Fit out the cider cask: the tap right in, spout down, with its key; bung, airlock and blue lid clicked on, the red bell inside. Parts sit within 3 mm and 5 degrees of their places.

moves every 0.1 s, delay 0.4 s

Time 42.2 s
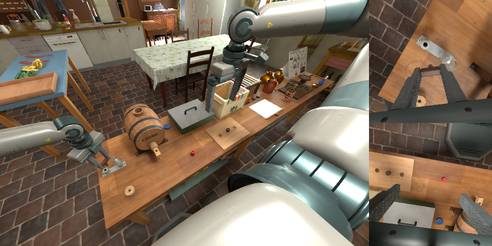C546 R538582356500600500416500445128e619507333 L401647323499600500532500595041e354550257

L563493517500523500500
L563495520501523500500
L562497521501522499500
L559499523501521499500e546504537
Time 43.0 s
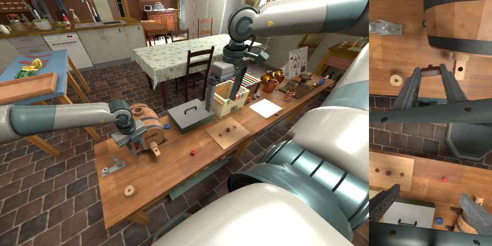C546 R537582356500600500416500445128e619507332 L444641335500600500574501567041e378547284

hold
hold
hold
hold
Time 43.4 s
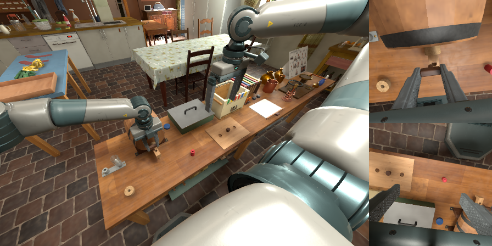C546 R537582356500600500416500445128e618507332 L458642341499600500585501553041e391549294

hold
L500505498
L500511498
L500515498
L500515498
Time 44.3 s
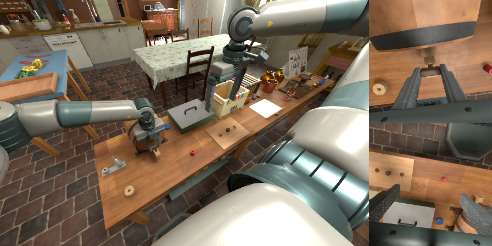C546 R537582356500600500416500445128e619507332 L460645342500600500585500552041e394551295

L500513498
hold
hold
hold
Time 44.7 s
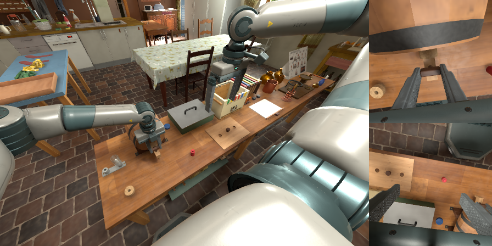C546 R537582356500600500416500445128e618507333 L460650342500600500585500553041e394555296

hold
L499504498
L499502498
L499501498
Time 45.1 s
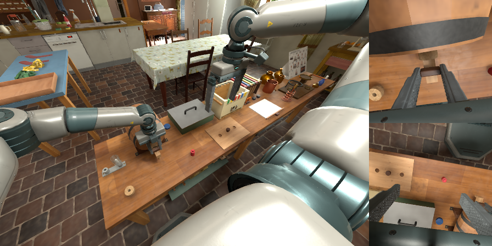C546 R537582356500600500416500445128e618507333 L460652343499600501585500552041e394556296

L499500498
hold
hold
L500500498500500499521
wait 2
L499498499500500500500
L499492499
L499482498
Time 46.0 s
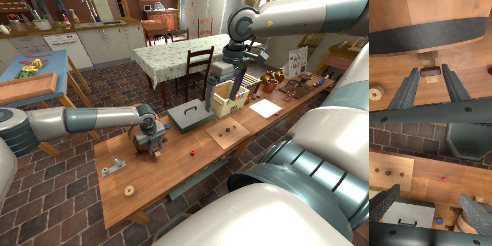C546 R537582356500600500416500445128e618507332 L460652342500600500585500552061e394556295

L495475488
L488474472500499500500
L478483456500498500500
L471497446500497500500e462491474
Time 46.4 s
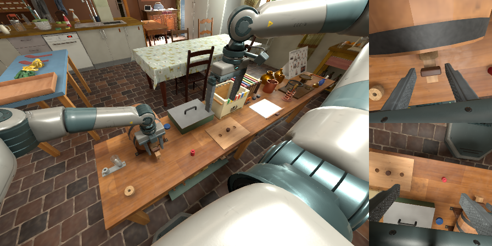C546 R537582356500600500416500445128e619507332 L460651342500600500585500552062e394556295

L467513444499497500506e462501472
L465525446499497500500
L464533450
L464536453499497500500
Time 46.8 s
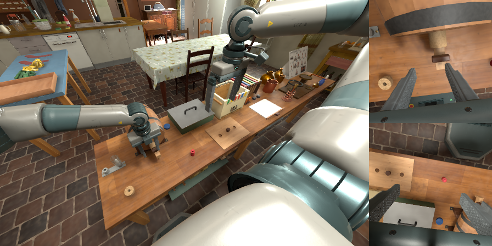C546 R537582356500600500416500445128e618507332 L455644333500600501584500554062e387550291

L464536455
L466536455499497500500e470522466
L470531460500498500500e475518469
L478524467500498500500
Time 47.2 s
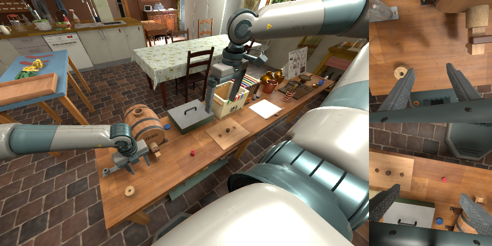C546 R537583356500600500416500445128e619507333 L443654315500600500583500556068e374553281

L485514478
L492507488
hold
hold
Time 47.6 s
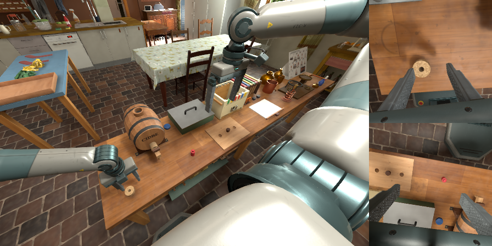C546 R537582356500600500416500445128e619507333 L432665301500600500581500559068e363560269

hold
hold
hold
hold
L500500500
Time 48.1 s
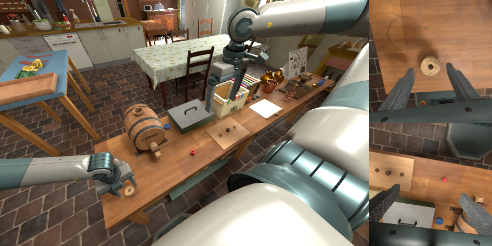C546 R537582356500600500416500445128e619507332 L429667297500600500580500559068e360562265

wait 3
L500509498
L500518498
L500525498
L499524499e503515501
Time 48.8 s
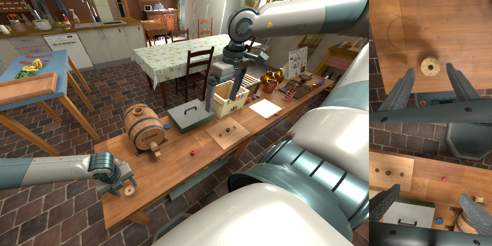C546 R537582356500600500416500445128e619507332 L429668297500600500580500559068e360563265

L500516499
hold
L500502499
L500500499500499500460
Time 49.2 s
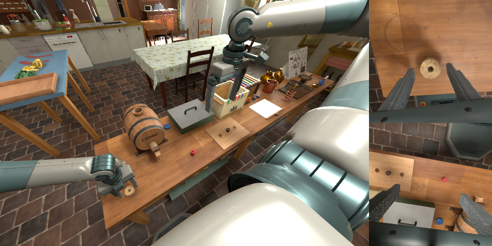C546 R537582356500600500416500445128e619507332 L429672297500600500580500559068e361567265

L499500499500499500460
L500499499500500500460
L500499499500500500460
L500499499500500500490
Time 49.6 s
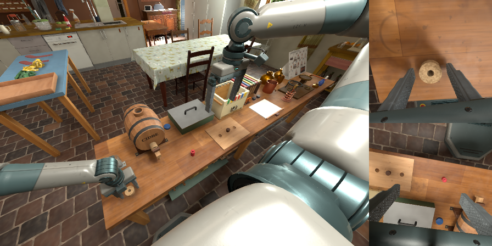C546 R537583356500600500416500445128e619507332 L429677297500600500580500559068e361569265

L500499499501500500490
L500499499501500500490
hold
hold
hold
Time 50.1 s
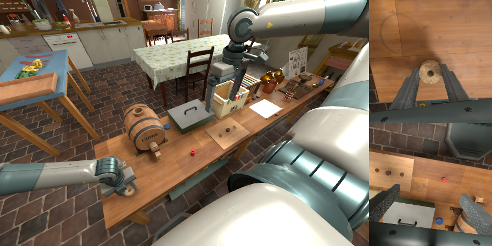C546 R537583356500600500416500445128e619507333 L429677297500600500580500560045e362569265

hold
L500489500
L500478503
L500466513
L500458524499501500500e504468511
L501454535e507462515
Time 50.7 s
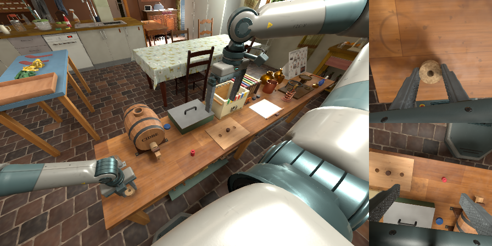C546 R537583356500600500416500445128e619507333 L429677297500600500580500560045e361569265

Re497498501 L502452541500502500500e511462517
L502451543e511465515
L501451543e513469515
L501450542500501500500e512470513
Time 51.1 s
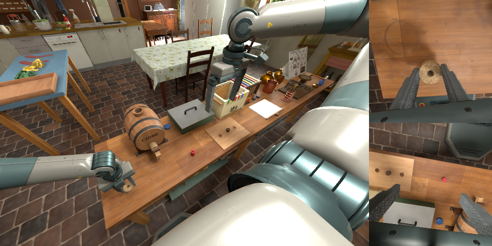C546 R537583356500600500416500445128e619507333 L429668301500600500580500560045e361563266

L502451541e516472515
L501450541500502500500e516472514
L502450542
L502449542
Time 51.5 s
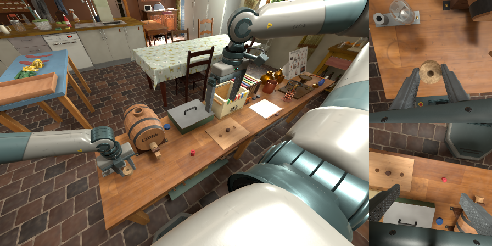C546 R537583356500600500416500445128e619507332 L429651316500600500581500558045e365550272

L502450541501501500500
L502451542501502500500
L502453544
L503455546
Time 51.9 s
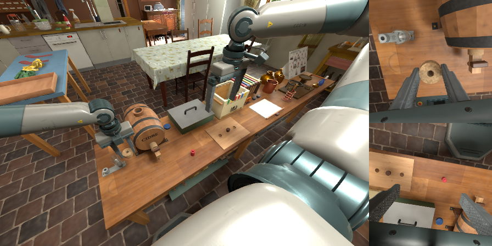C546 R537582356500600500416500445128e619507332 L430634331500600499582500557045e370540276

L503459549500501500500
L505465553501502500500
L505473556
L506484557
